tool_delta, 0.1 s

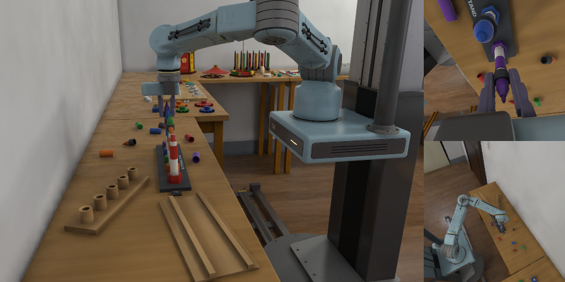R -120 242 1032, 1 100 0, -99 1 -10, 20. Base. Camera 361, 0 30 95, 100 0 0

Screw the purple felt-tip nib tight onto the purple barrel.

R504502500500500548480 B500500500
